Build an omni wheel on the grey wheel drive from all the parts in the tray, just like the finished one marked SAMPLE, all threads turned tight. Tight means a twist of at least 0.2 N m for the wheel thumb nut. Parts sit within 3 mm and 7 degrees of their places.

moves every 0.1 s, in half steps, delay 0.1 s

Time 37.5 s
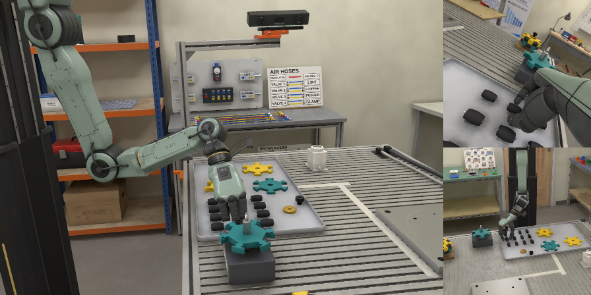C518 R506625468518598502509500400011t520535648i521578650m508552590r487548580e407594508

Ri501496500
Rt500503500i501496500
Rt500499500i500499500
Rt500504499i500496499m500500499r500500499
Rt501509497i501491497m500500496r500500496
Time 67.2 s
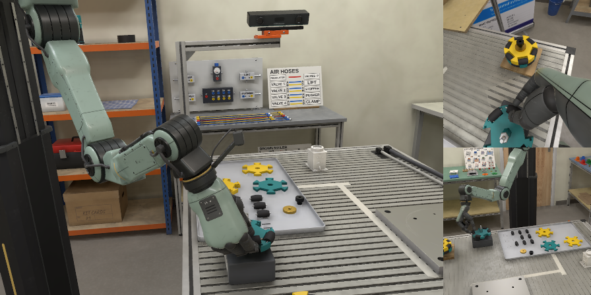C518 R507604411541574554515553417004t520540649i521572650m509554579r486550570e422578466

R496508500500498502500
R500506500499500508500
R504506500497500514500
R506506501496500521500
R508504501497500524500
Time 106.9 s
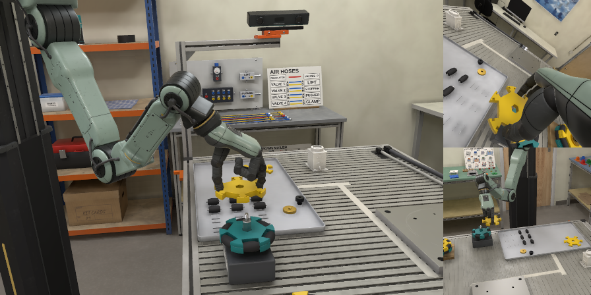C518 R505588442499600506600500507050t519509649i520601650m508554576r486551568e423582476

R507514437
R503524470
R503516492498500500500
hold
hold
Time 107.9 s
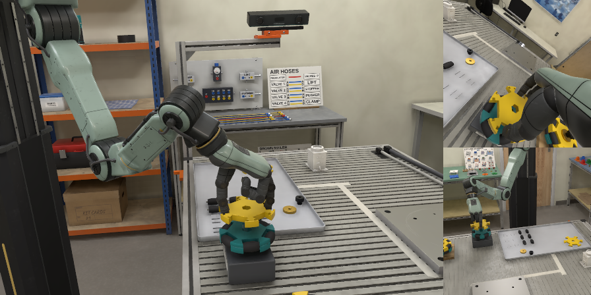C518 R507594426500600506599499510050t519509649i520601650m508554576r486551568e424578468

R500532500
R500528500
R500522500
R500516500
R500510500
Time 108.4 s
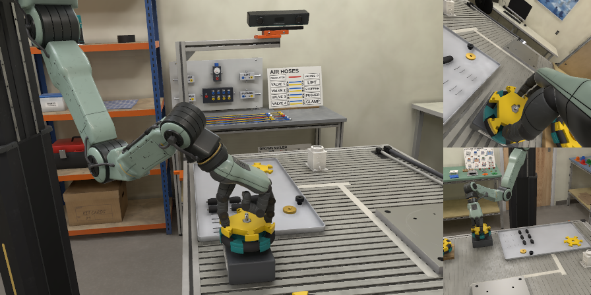C518 R507602426500600506600499510050t519508649i520601650m508554576r486551568e422580471

R500506500
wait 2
Rt500506500i500494500
R500500500t500499500i500499500
Ri500501500
hold
R500498500t500499500i500501500
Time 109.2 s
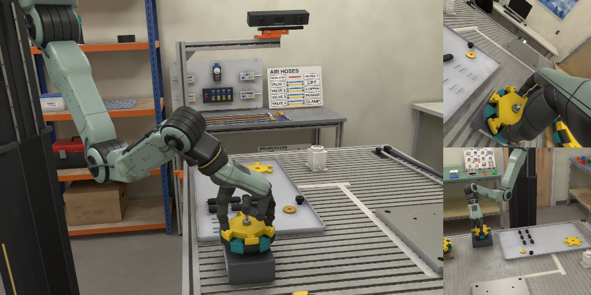C518 R507603426500600506600499510053t519507649i520603650m508554576r486551568e422580471

Ri500501500
R500496500t500495500i500505500m500500501r500500501
R500490500t500496500i500505500m500499506r500498506
R500474500t500498500m500500507r500499506
R500460500m500500507r500499507
R498450500t500501500m500500507r500499506
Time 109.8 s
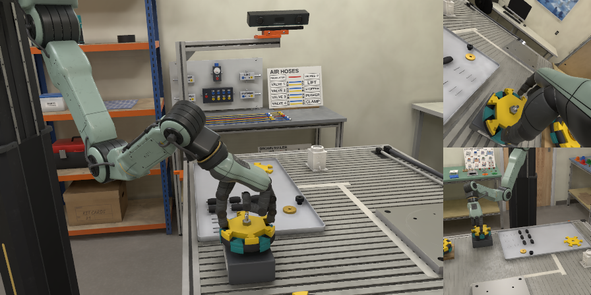C518 R507599426500600506600499510059t519503649i519608650m508553582r486550573e422580470

R500450500m500499506r500499505
R500468500r500499503
Rm500500502r500500502
hold
hold
R503488514502504500500t500503500i500497500
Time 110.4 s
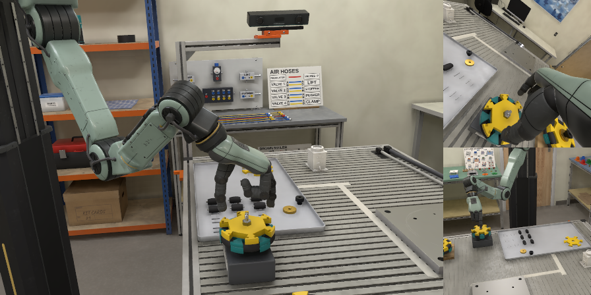C518 R507591426500600506600499510058t519503649i519608650m508552589r486549580e425577468

R508480533502512500500t500507500i500494500
R513490565502528500500t500510500i500490500
R518506595502544500500t500511500i500489500
R519518605504554500500t500511500i500489500
R519522603504560500500t500510500i500489500
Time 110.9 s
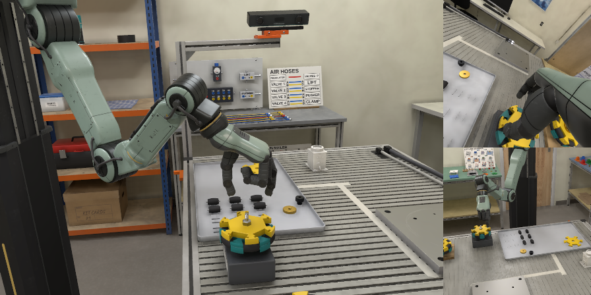C518 R510590442502600508599499483041t519514649i519597650m508552589r486549580e423582478

R516522595504560500500t500509500i500489500
R515522589504560498500t500509500i501489500
R515524587504560498500t500510500i500495500
R517524587504560498500t500499500
R517526585504560498500t501503499i501494499m500500499r500500499
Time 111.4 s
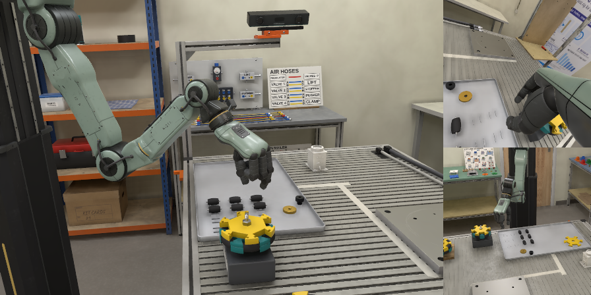C518 R515596468509599508573499431020t519529649i520583650m508552589r486549580e418590499

R515536585504560498500t500501500i500498500m500500501r500499500
R515542585504558498500t500502500i500498500m500500501
R514552579502554498500t500506499i500496499m500500499r500500499
R513570567502550496500t500502500i500501500m499500500r500501500
R509576547502540496500i500501500
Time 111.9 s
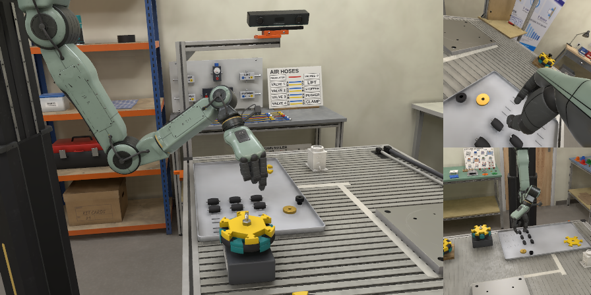C518 R519608491516599504525500403014t520532648i521578649m508552589r486548579e420590512

R504564522502524500500m500500501r500500501
R500540502502510500500
R500518498
hold
R500498500500500500500
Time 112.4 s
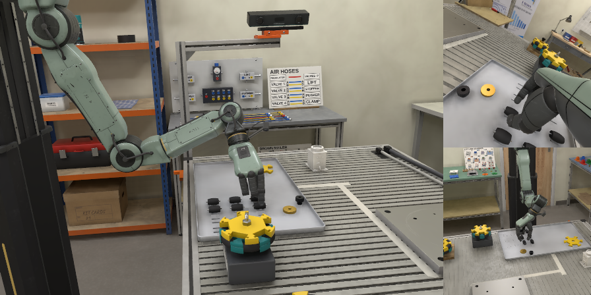C518 R520620495518598502509500400016t520531649i521580650m508552590r486549580e421589516

hold
R500504500
R500516500
R500522500
R500518500
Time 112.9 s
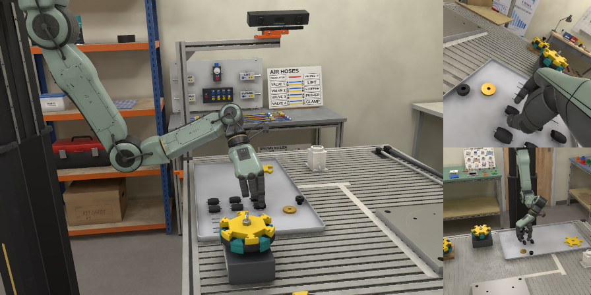C518 R520622495517598502509500400016t520531649i521580650m508552590r486549580e421590516

R500514500
R500510500
R500506500
hold
hold
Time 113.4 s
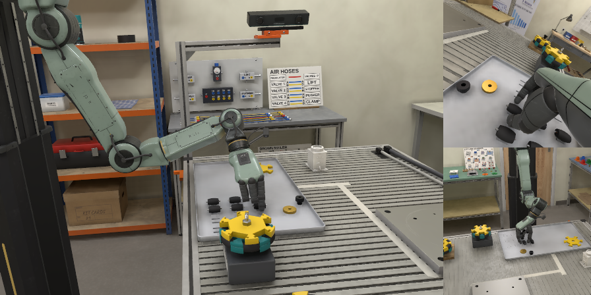C518 R520625495518598502509500400016t520531649i521580650m508552590r486549580e420590515

Rt500502500
Rt500505500i500496500
Rt500505500
Rt500505500i500496500
Rt500504500i501496500
Rt500504500i501496500
Rt500500499i500499500
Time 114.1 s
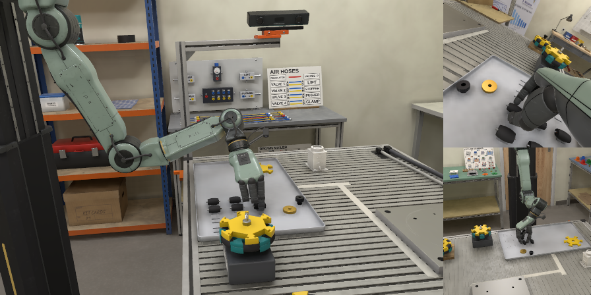C518 R520625495518598502509500400008t520537649i521576650m508552590r486549580e420590515

Rt500504499i500496499m500500499r500500499
Rt501509497i501492497m500500496r500500496
Rt501512497i502490497
R500498500t501511497m500500496r500500496
R500494500i501490497m500500496r500500497
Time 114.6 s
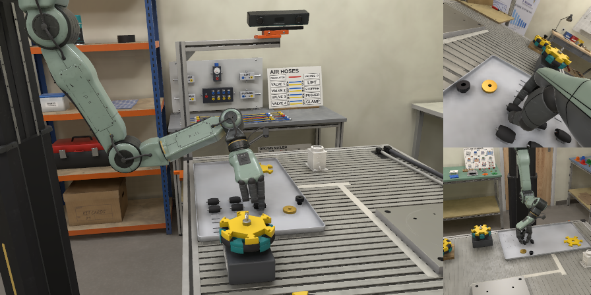C518 R520625495517598502509500400006t520539648i521574650m508553586r486549577e420590515

R500486500m500500496r500500497
R500470500m500500496r500501497
R500452498498502498500m500500496r500501497
R497430488492510497500
R493414471485518494500m500500497r500501497
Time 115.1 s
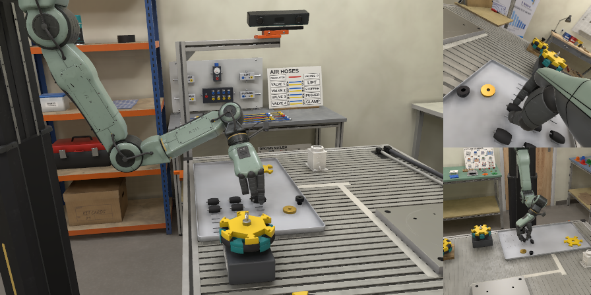C518 R520619495518598501509499400006t520539648i521574650m508553581r486549572e421589516

R490418443477526492500m500501497r500501497
R487432417471532493500
R483452399469534493500m500501498r500501498
R482468391467536495500
R484476387466534498500
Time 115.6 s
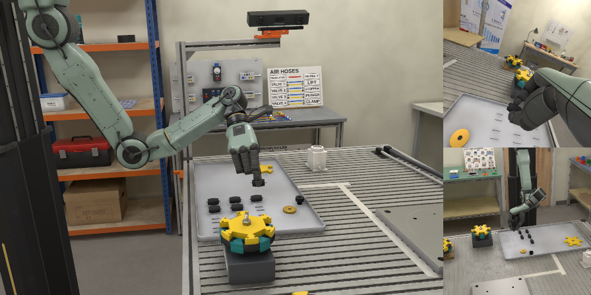C518 R517599476522594475483478404006t520539648i521574650m508554576r486551568e427587515

R486482387466532500500
R486490391470528501500
R487496399476522503500
R490512427484514502500
R494526460490508501500
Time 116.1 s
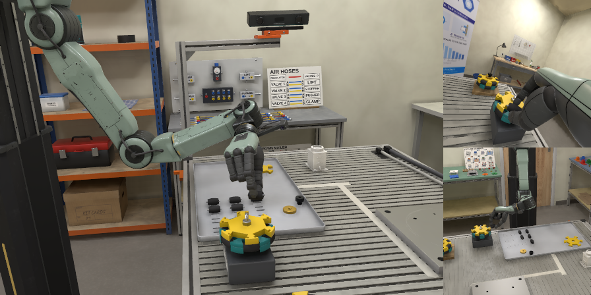C518 R513594445511583446459454421006t520539648i521574650m508554576r486551567e432584508

R496522484
hold
hold
hold
R500506500500502498500
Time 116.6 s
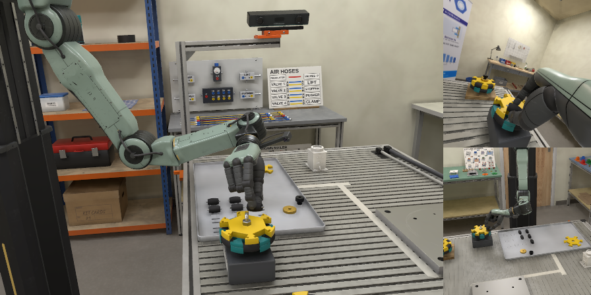C518 R512598440509581442456451425006t520539648i521574650m508554576r486551567e432584506

R500510500500504496500
R498508502
R496506502
R498506500503500508500
R502506498506500515500
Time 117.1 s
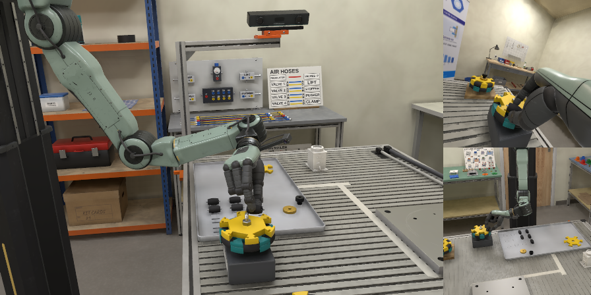C518 R511600440509581442454451426006t520539648i521574650m508554576r486551567e432584506

R506508497508500519500
R508510497510500521500
R504504498507500513500
R500500500
hold
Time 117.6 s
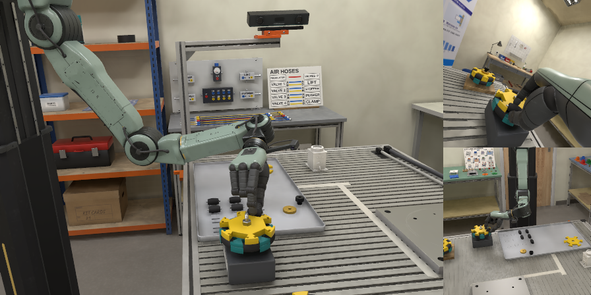C518 R512602440496585447462450422006t520539648i521574650m508554576r486551567e437581505

R500500500500500500500
R500500500
Rt501508498i501493498
R500502500t500503499i500498499
Rt500499500i500501500
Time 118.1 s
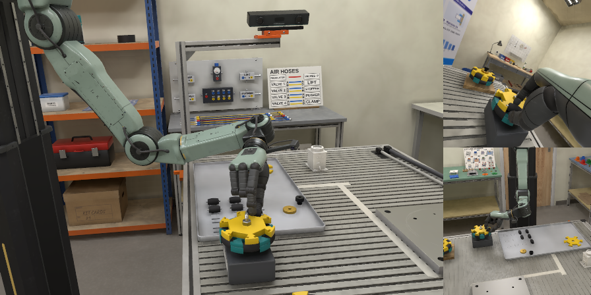C518 R512602440496585447462450422006t520539648i521574650m508554576r486551567e437581505

R500502500
Rt500499500i500501500
Rt500499500
R500498500t500497500i499503500
R500494502t500496500
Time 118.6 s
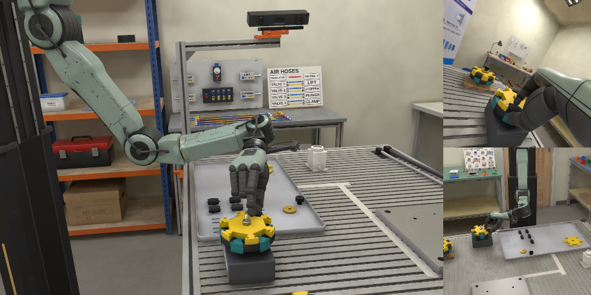C518 R512602440496585447462450422009t519537648i521576650m508554576r486551567e437581505

R500490504m500500502r500499502
R499478508i500502500r500498506
R498470520502498500500t500498500m500499508r500499506
R493476549508492497500m500499505r500499507
R484490578513484495500m499499508r500499506
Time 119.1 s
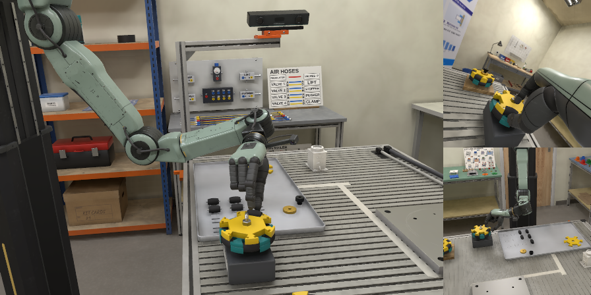C518 R512598442497585448462451422015t519533648i520580650m508553579r486550572e437581506

R478504597521476494500m499500506r500499505
R477514603527472493500m500500506r500499503
R479520603529468493500m500500503r500500502
R479526601534466494500m500500502
R480536599534468498500
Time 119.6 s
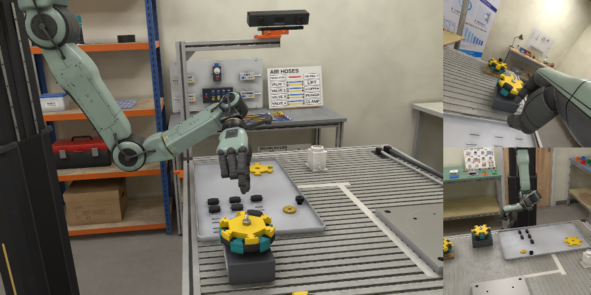C518 R507599469513594468480471406016t519532648i521580650m508552589r486548579e423589513

R484546592532470501500
R488560576526474501500
R492570553522478502500
R495564527514486501500
R497548506508494501500
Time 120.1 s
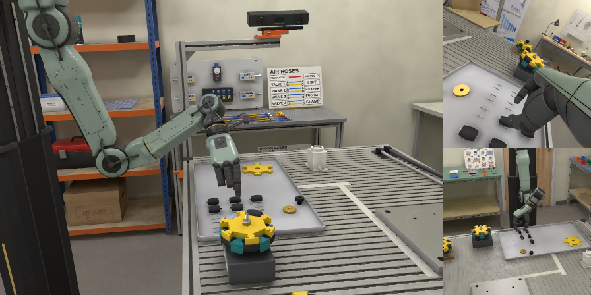C518 R503614492518598497506496400016t519532648i521580650m508552589r486549580e409594515

R500526500
hold
hold
hold
R498510498
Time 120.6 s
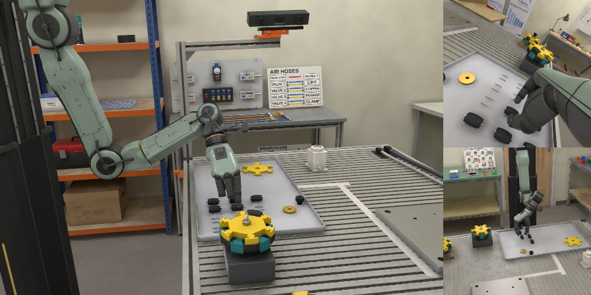C518 R503620494517599501509500400016t519532648i521580650m508552589r486549580e406594514

R498522498
R500522500
R502516500500498498500
R500510500
R498506500500500500500
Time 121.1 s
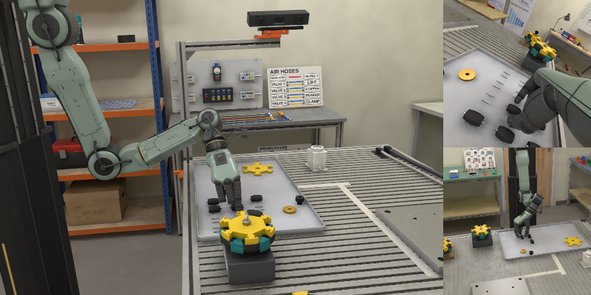C518 R503625493518598501510500400016t519532648i521580650m508552589r486549580e404595514

R500504500
hold
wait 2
Rt500503500i500498500
Rt500504500i500496500
Rt500504500
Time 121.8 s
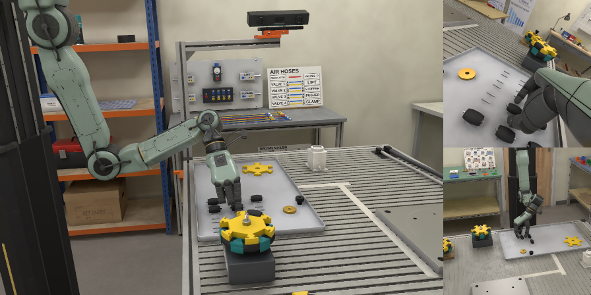C518 R503625493517598501510500400015t519532648i521580650m508552589r486549580e404595514

Rt500504500i500496500
Rt500503500i500496500
Rt500503500i500496500
Rt500499500i500498500
Rt500503499i500497499m500500499r500500499
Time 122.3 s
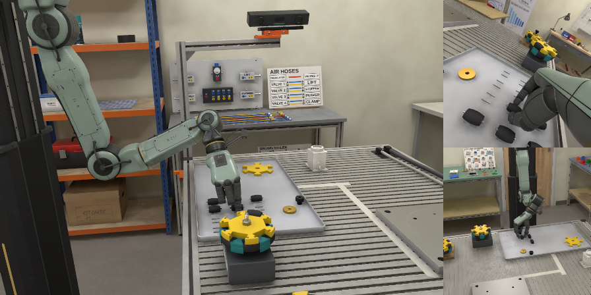C518 R503625493517598501510500400008t519537649i521575650m508552589r486549580e404595514

Rt501508498i501493498m500500497r500500497
Rt501512497i501490497m500500496r500500496
R500496500m500500496
R500490500i502490497m500500496r500500497
R500476500m500500496r500500497
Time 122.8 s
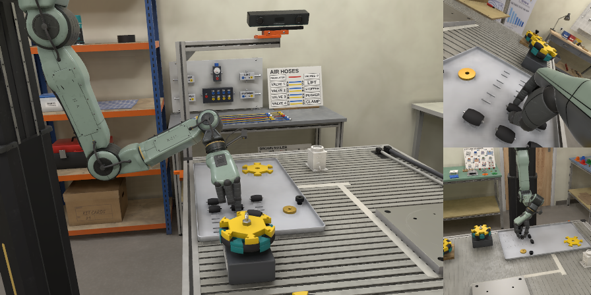C518 R503625493517598501510500400006t519538648i521574650m508553586r486549576e404595514

R500462500m500500496r500500497
R497442492494496499500i501490497m500500496r500501497
R496418478487490493500t502511497m500500496r500501497
R493414454483482490500
R490426425478478486500m500501497r500501497
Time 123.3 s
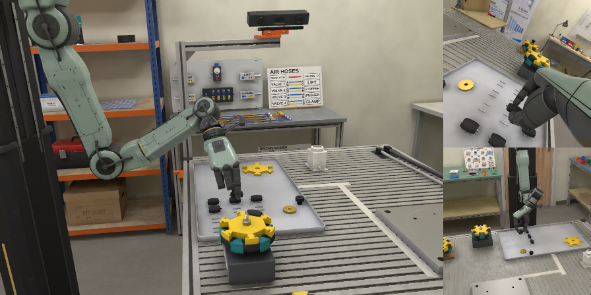C518 R503611491520598498513495401006t519538648i521573650m508553579r486550571e406595514

R488444403474476483500
R484462391472474481500
R485474393474474481500m500500499r500501498
R486482403478476480500
R487486411480478480500
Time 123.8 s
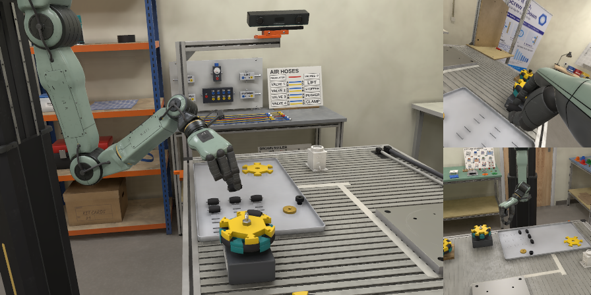C518 R500597465536592483533470410006t519538648i521573650m508554576r486551568e391597510

R487492413482480482500
R489498411486484483500
R490508421489488487500
R493520449491492491500
R495526474
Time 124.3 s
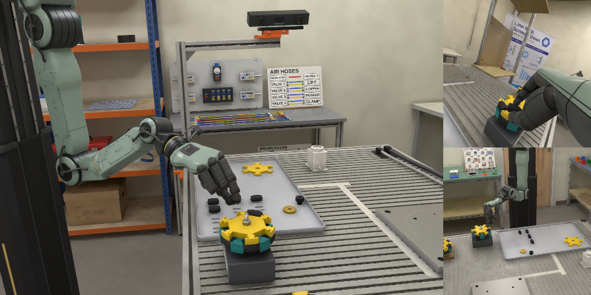C518 R498594443551583480543454422006t519538648i521573650m508554576r486551567e382597511

R497516490
hold
R500500500500500498500
R500500500
hold
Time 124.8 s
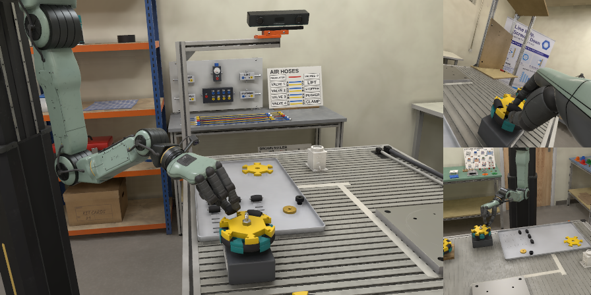C518 R498598438555581479543451424006t519538648i521573650m508554576r486551567e381597512

R500502500
R500508500500502500500
R500510498
R498508496500502500500
R498506498498502502500
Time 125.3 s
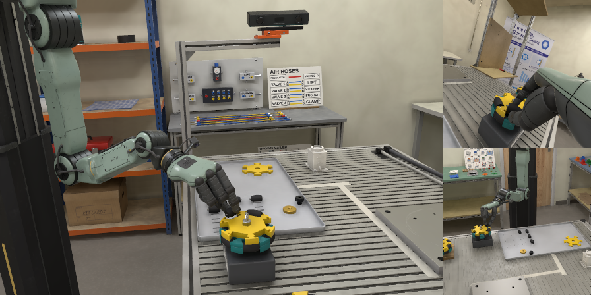C518 R498599437555581478543451424006t519538648i521573650m508554576r486551567e380597512

R500506502495500509500
R504506504490500515500
R506508503486500518500
R504508504488500515500
R502504502495500509500
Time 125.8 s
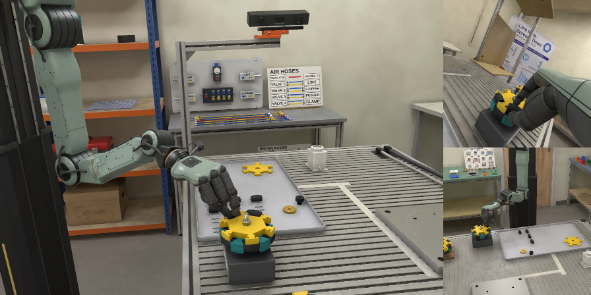C518 R498601437547584472547450427006t519538648i521573650m508554576r486551567e382597511

R500500500
hold
hold
R500502500t501506499i501495499
Rt500501500i500499500
R500502500t500499500i500501500
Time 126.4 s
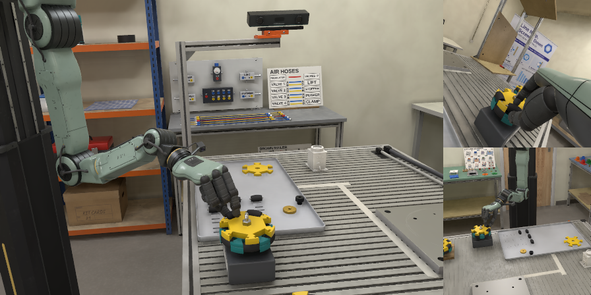C518 R498602437543585470549450429006t519538648i521573650m508554576r486551567e382597511

hold
Rt500499500i500501500
R500498500
R500496500t500496500i499504500
R498490502
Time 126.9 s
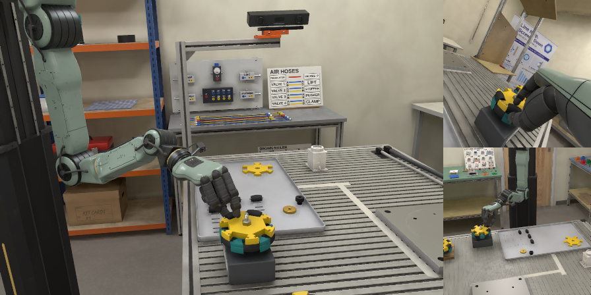C518 R498602437543585470549450429009t519536649i521575650m508554576r486551567e382597511

R497478508
R496470519502502502500i500502500m500499506r500498505
R497476549506506503500m500499505r500499506
R503486582511510505500i500501500m500499509r500499506
R508500598517514506500i500501500r500499507
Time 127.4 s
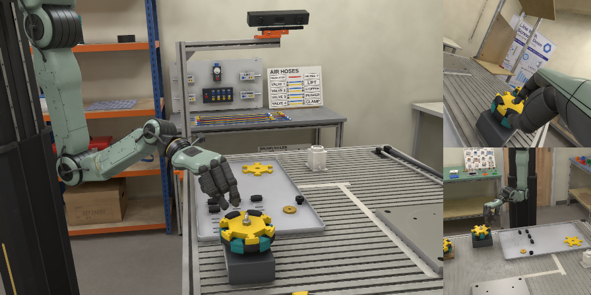C518 R497597443542586471548452426015t519532649i520580650m508552580r486550571e383597511

R511508601521516506500m500501505r500499506
R511514605525520507500m500500503r500499505
R512520609529522507500m500500503
R512522611531524505500
R512524611531524505500m500500502
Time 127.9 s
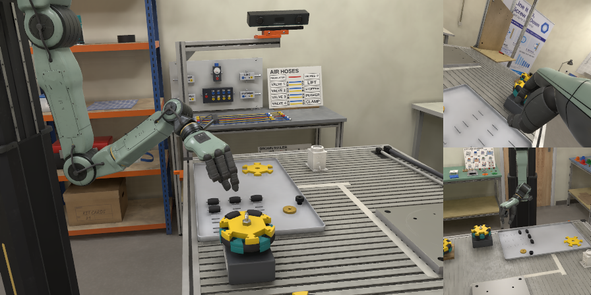C518 R499599472534592482535470411015t519532649i521581650m508552587r486548579e389597511

R512530609528524503500
R511540605528522501500
R507554588524518501500
R505566568520516502500
R504562540514510501500
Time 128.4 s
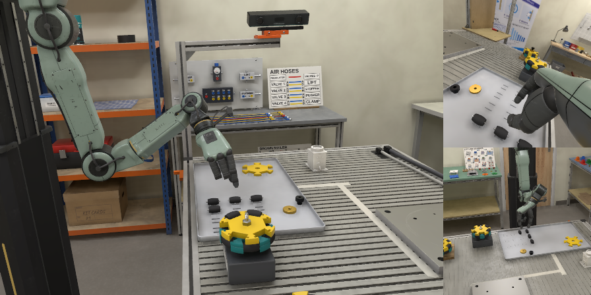C518 R501609501531595498514493401015t519532649i521581650m508552589r486548579e399596515

R501548514508504501500
R498530502
R498510498502500500500
R500500498
hold
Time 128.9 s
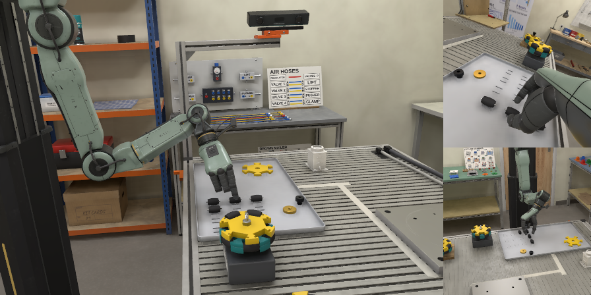C518 R501620506531595503509500400015t519532649i521581650m508552589r486548579e398596516

hold
R500508500
R500520500
R500522500
R500518500
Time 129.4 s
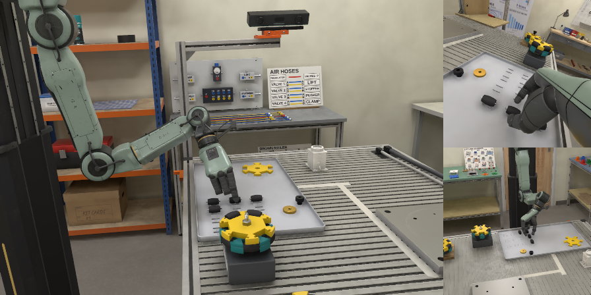C518 R502623506531595503509500400015t519532649i521581650m508552589r486548579e398596515

R500512500
R500508500
hold
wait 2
Rt501502500i500497500
Rt500505500i500495500
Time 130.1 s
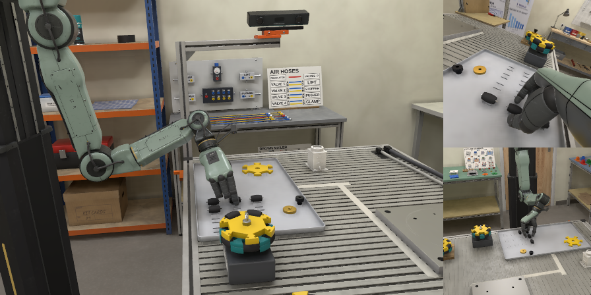C518 R502625506531595503509500400015t519532649i521581650m508552589r486548579e397596515

hold
Rt500504500i500495500
Rt500504500i500495500
Rt500504500i500495500
Rt500502499i500497499
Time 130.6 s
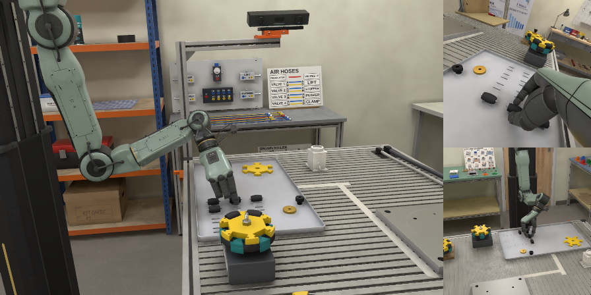C518 R502625506531595503509500400007t519537649i521575650m508552589r486548579e397596515

Rt501506498i501493498m500500497r500500498
Rt501511496i502489496m500499496r500500496
Rt501511497
R500498500t501512497i502489497m500500496r500500496
R500492500m500500496r500500497
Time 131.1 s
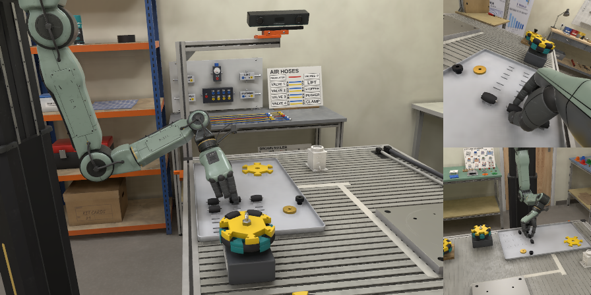C518 R502626506531595503509500400005t519538648i521573650m508551586r486548576e397596515

R500480500500498500500m500500496r500500497
R500464500m500500496r500501497
R501448492502492502500
R505428475507480505500t502511497m500500496r500501497
R511420457509470507500
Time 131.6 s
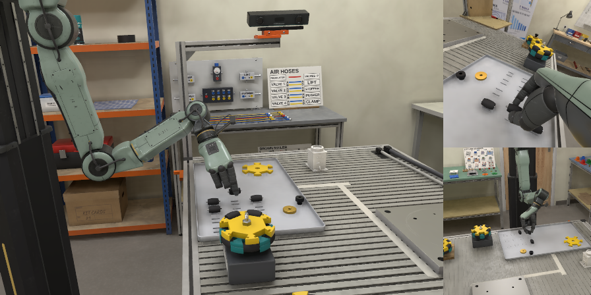C518 R502616505530595506515502401005t519538648i521573650m508552580r486549571e398596515

R516434438511462507500m500501497r500501497
R518452426511460509500
R522462419509460511500
R524474419509458511500m500502499r500501499
R524480419509454513500
